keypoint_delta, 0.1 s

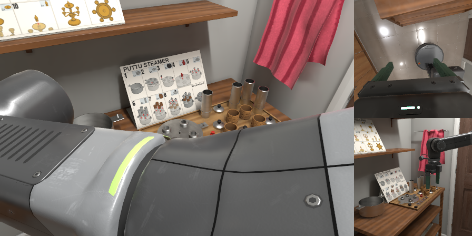R -168 370 194, 0 100 0, 94 0 35, 110. Base. Camera 703, 0 63 78, 100 1 0

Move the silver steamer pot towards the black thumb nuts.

R500500500501500501501500501 B557475500
